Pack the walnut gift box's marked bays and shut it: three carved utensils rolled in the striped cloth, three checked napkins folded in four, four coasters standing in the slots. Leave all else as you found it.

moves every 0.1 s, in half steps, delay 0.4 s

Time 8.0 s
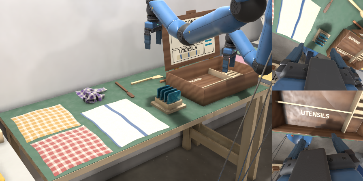C526 R637680696500600500559500581094e657646623 L526634666500600500559500581094e560600597

hold
B501503498
B502511494
B504522488
B506532483
B508541478
B509549473
B511556469
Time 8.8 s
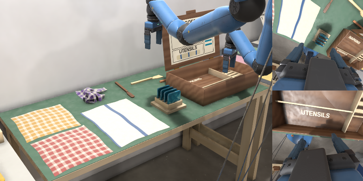C526 R637680695500600500560500580094e656646621 L526634666500600500560500580094e559600597

B512560467
B513563465
B514564465
B514564465
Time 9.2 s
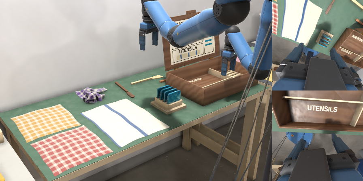C526 R632680681500600500566500575094e647646609 L519634660500600500566500575094e549600590

B512561466
B511556469
B510550472
B508542477
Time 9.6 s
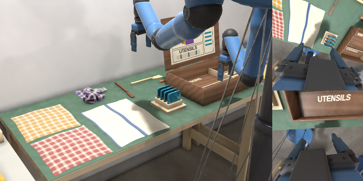C526 R624680663500600500573500568094e631646590 L509634654500600500573500568094e532600582

B506533482
B505524487
B503513492
hold
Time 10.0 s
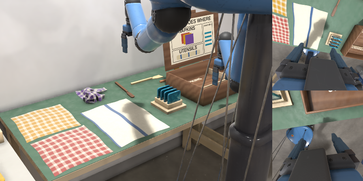C526 R615679648500600500579500561094e615646574 L500634649500600500579500561094e515600576

hold
hold
hold
hold
